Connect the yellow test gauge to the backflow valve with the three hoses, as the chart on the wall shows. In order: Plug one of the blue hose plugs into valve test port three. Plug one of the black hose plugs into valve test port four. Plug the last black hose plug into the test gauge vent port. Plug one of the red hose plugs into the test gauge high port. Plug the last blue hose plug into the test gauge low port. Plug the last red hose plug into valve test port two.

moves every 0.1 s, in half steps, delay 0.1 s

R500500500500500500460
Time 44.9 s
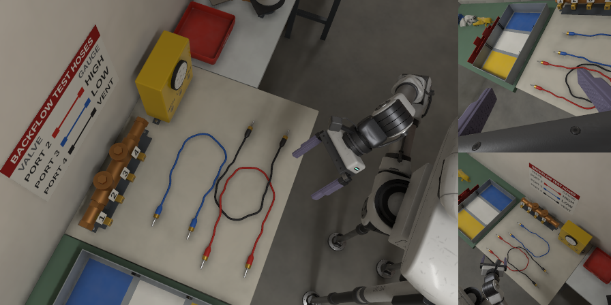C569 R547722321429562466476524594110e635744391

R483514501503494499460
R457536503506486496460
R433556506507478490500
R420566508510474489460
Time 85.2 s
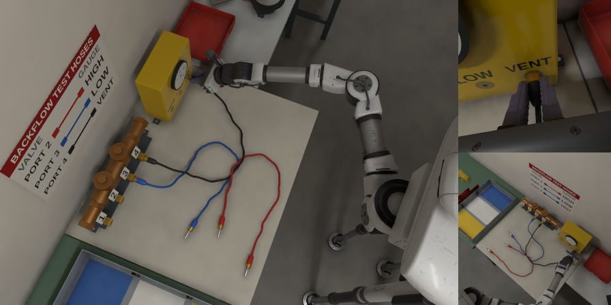C569 R475806440427562530538500592016e601749396

hold
hold
R503496499500498500500
R516474484500490500500
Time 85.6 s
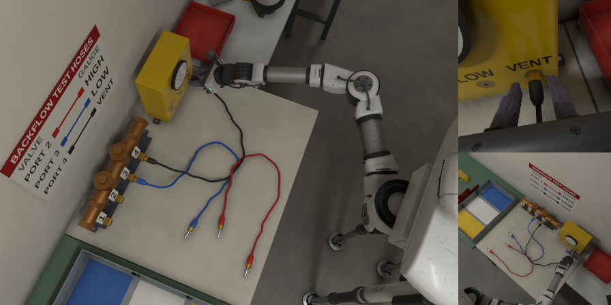C569 R475806440427562530538500592036e602749396

R529452467500480500500
R536444447502472501500
R532450426500466500524
R526462414499462502500
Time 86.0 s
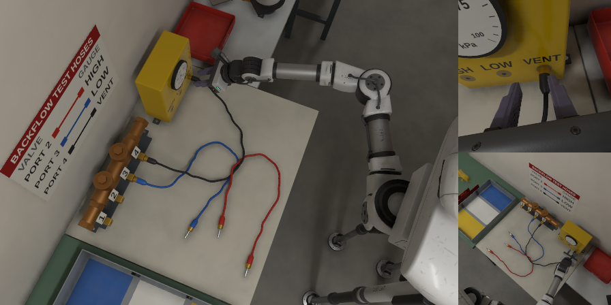C569 R481796431423561518523499597036e613748396

R521474408499462502500
R518482405499462502500
R515488402500462500500
R514494399500462500500
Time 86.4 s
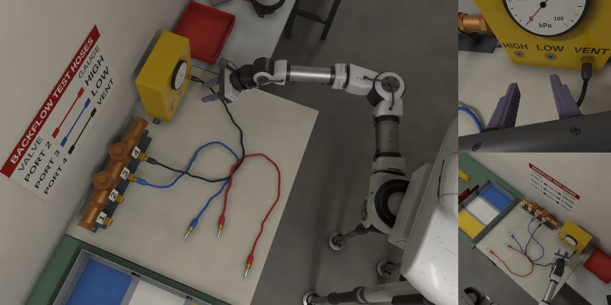C569 R486791411421561496495500600056e621754396

R512496399500462500500
R514498399497462501500
R516500400497464501500
R515500402500464500500
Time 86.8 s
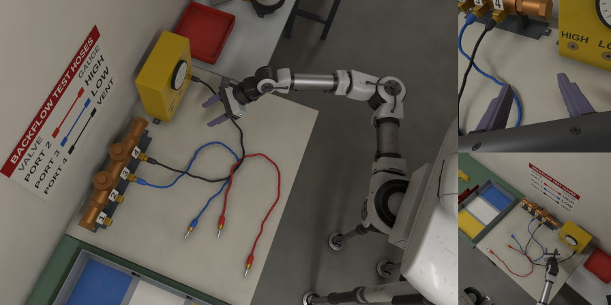C569 R489790389425560474468500595060e623761396

R515502402500462500500
R516504400498462499500
R515506402498464499500
R515506402500464500500
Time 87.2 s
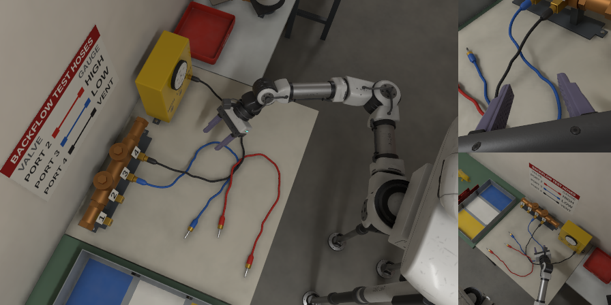C569 R492791368434561455443500582060e619766397

R517508402499462502500
R519512403499462502500
R519514403498462499500
R517518407498464499500
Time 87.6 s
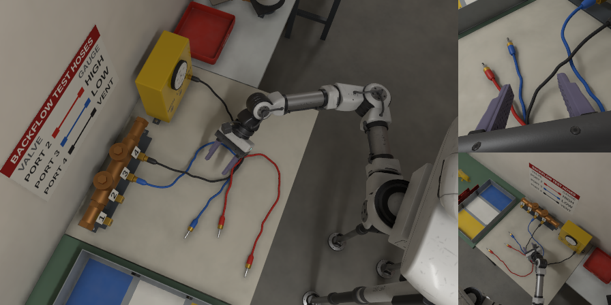C569 R496793346449560438423499563060e613771397

R516522406500464500500e456516499
R516530413500464500500e451516497
R514536418500464500500
R510542430500468500500
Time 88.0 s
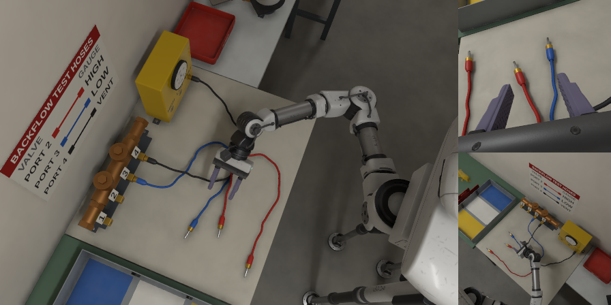C569 R499799327468560427408500540060e602776396

R507544446500474500500
R503542463498482499500
R501536477500488500500
R501520490500494500500
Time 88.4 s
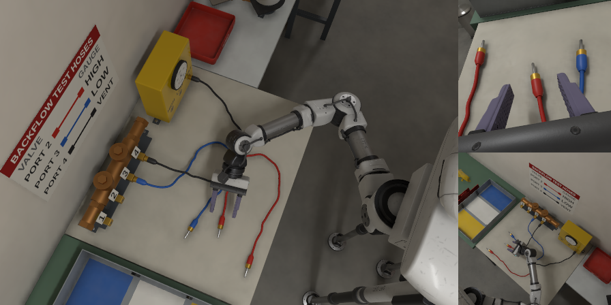C569 R500808316481559422403500523060e595781394

R501506496
R500500500
hold
R498500499500500500476
R499502497503500499500
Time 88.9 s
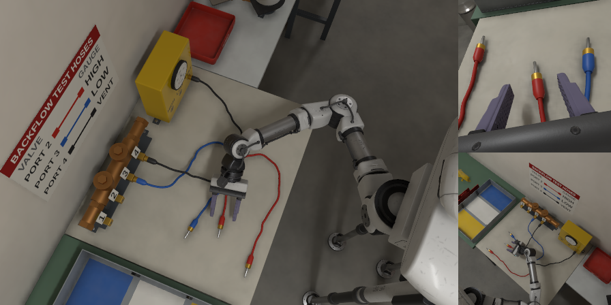C569 R500809315483559421402500522060e594782394

R498506493504500499500
R498508493504502499500
R498506493
R498506493503500499500
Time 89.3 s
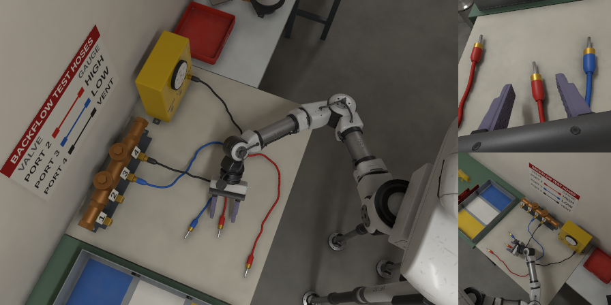C569 R500811314482562423403500522041e593781394

R497508491504500499500
R498510493
R499510496
R499512497
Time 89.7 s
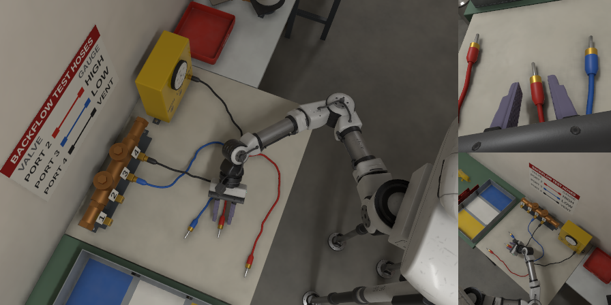C569 R500812312483563424403500522036e592780394

R499512497
R499510497
R501510498
R501512498
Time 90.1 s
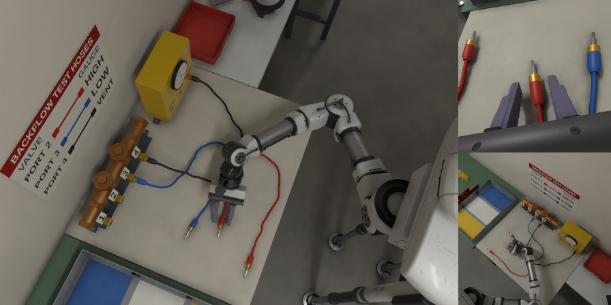C569 R499815312483563424403500522036e592781393

R498512499
R498508499
R500504500
R500500500
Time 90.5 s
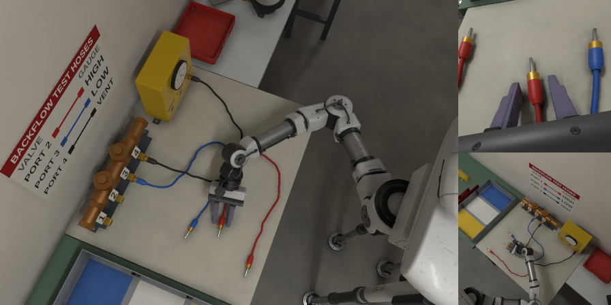C569 R499817311483563424403500522036e592782393

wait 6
R500500500500502500464
hold
hold
hold
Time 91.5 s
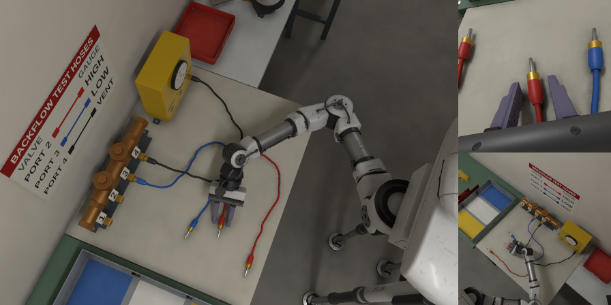C569 R499817311482563425403500523036e592782393

hold
hold
hold
hold
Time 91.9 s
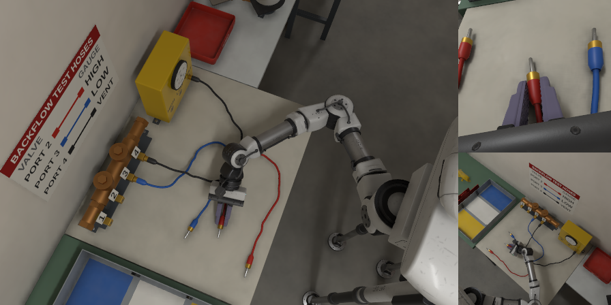C569 R499817311482563425403500523016e592782393

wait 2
R503476503503508499500
R505452510505520497500
R512446521507528498500
R520452530509534497500
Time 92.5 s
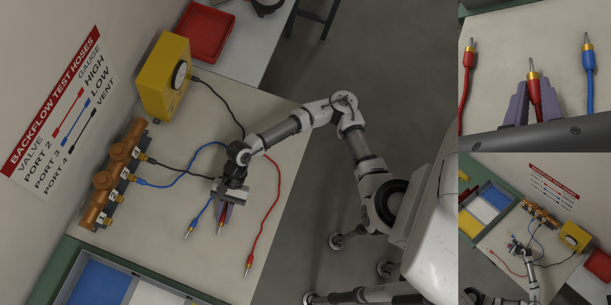C569 R501809314473566430406500535016e597774395

R526464538510536495500
R529474541511536493500
R532480544511536493500
R533484546511536493500
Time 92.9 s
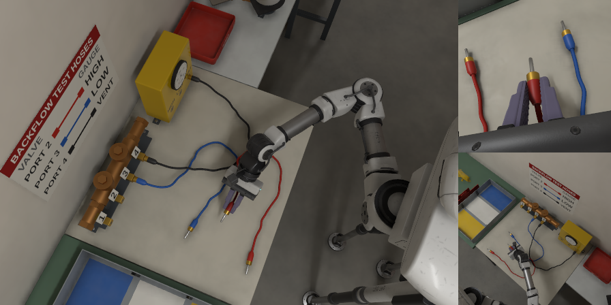C569 R507802322459573445420500560016e611758397

R532488550509536492500
R529490553504536493500
R519492559504536495500
R509492562503538497500
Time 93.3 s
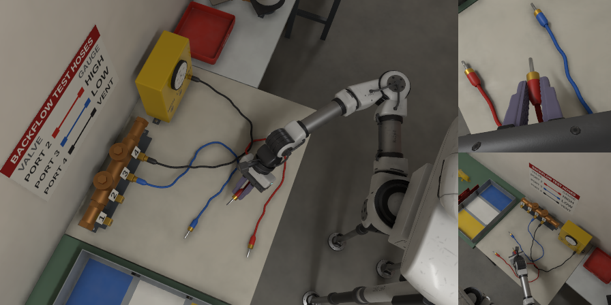C569 R513800334449577461439500579016e624747394

R500492565503538499500
R490492570500538500500
R477492577499538502500
R467494582499540504500
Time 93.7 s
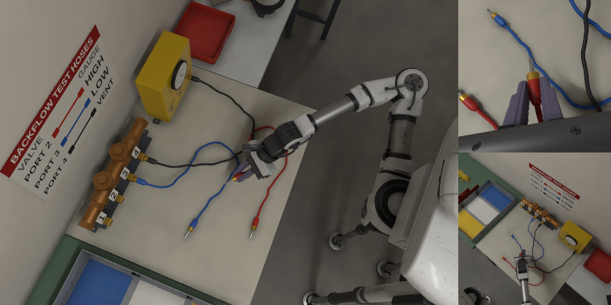C569 R511798349440577477464500593016e630739391

R456494585498538506500
R447496586499538508500
R442496588501536511500
R438496587500536515500
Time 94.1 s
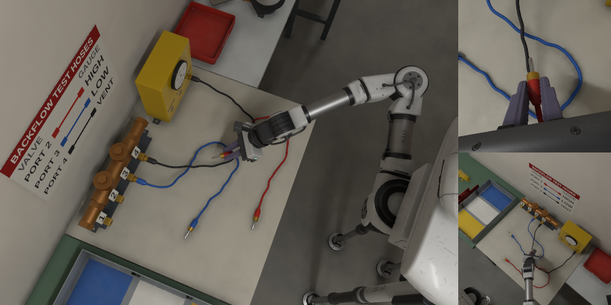C569 R500797368432573494492500600016e626736391

R434498586501536517500
R433498583503534518500
R432500579503534518500
R434504573503534516500
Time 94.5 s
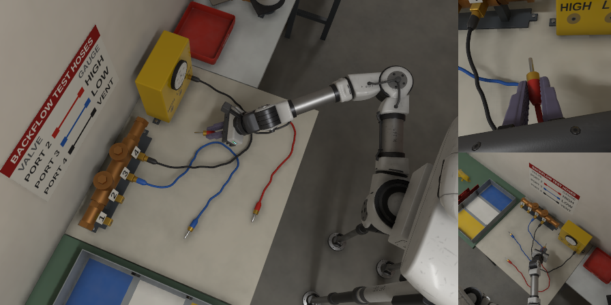C569 R485797386424564514517500598016e617743395

R438508562505530512500
R444508549503524509500
R457508535502518507500
R470508522503514505500
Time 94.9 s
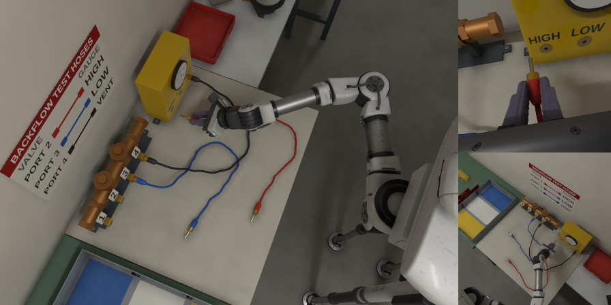C569 R474798398423558529535500594016e607754397

R482504509
hold
R500500500
hold
R500502500e498496499
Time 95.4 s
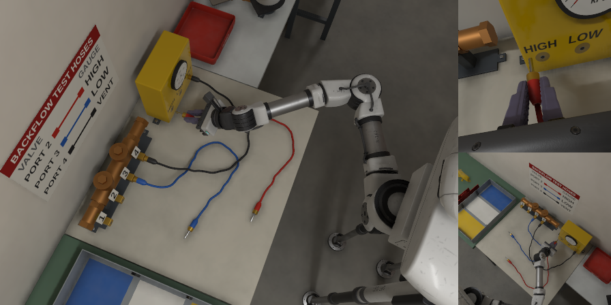C569 R471799399424556532538500592016e604756397

R499512508
R501522515
R500528519
R498524518
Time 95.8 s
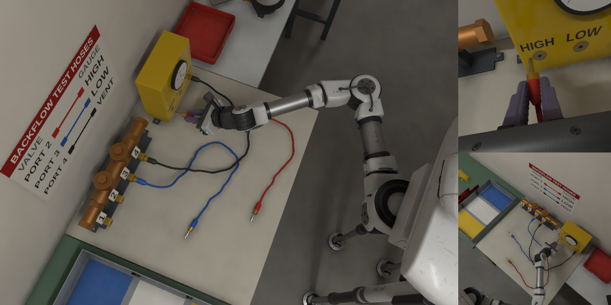C569 R471802401424557532538500592016e604759397

R495518515
R492512512
R491506508
R490502505e492498499
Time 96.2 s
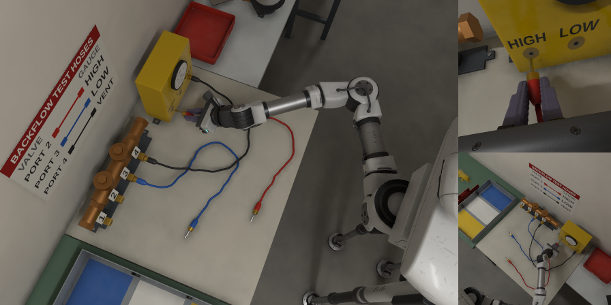C569 R470806404424557532538499592016e603761397

R491500503e490492499
R491500503
R490500505
R488500505
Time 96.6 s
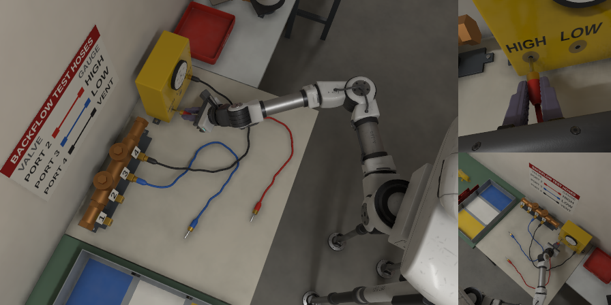C569 R468806405424557532538499592016e601760397

hold
hold
R498498499
hold
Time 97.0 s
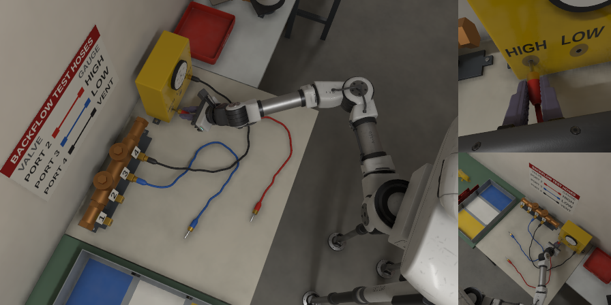C569 R467806406424557532538499592016e600760396

hold
R493500502499500502500
R488500505
R486498506
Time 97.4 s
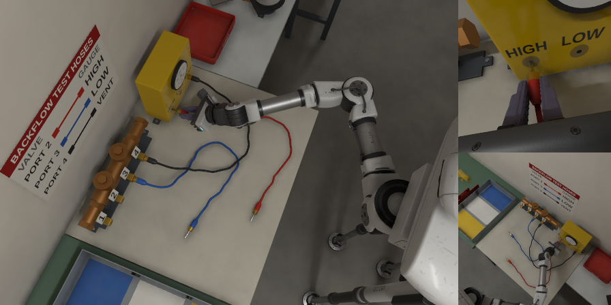C569 R466806406424556532539500592016e599760396

R481498507
R478500510
R479500508
R475500511
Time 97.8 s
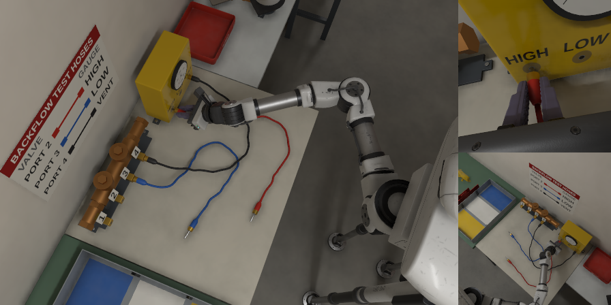C569 R464806407424557532539500592016e597760396

R468500513
R468500513
R471500512
R474500510
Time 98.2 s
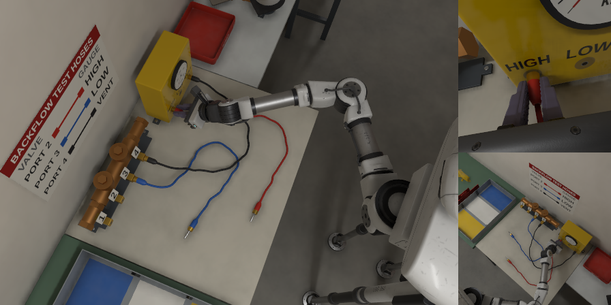C569 R461806408425558531539500592016e594760396

R475500511
R485500508
R495500503e500496500
R498500499e502500501
